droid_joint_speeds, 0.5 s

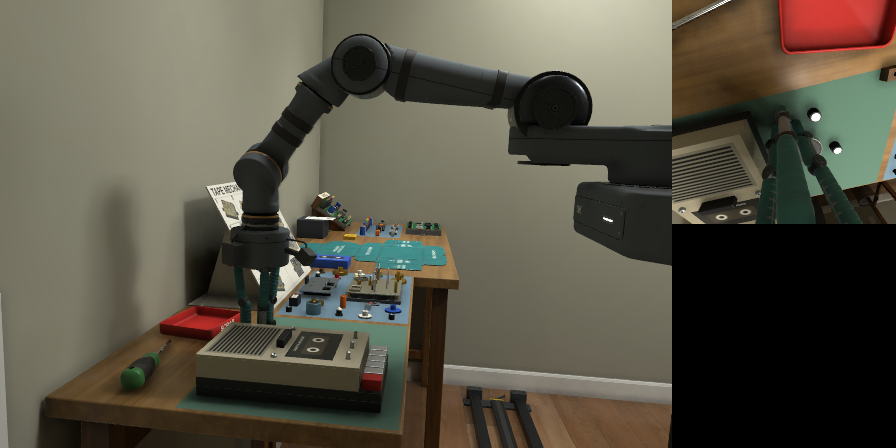R joints 16 -13 71 73 -11 42 -42, 661 -59 16, 1 0 -100, 49 -87 0, 25. Torso joints 840. Base. Camera 399 845 350, 14 -98 -13, -99 -15 3

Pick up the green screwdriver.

[0.01, -0.01, -0.08, 0.05, -0.01, 0.03, -0.01, 0.75, 0.000, 0.000, 0.000, 0.000]
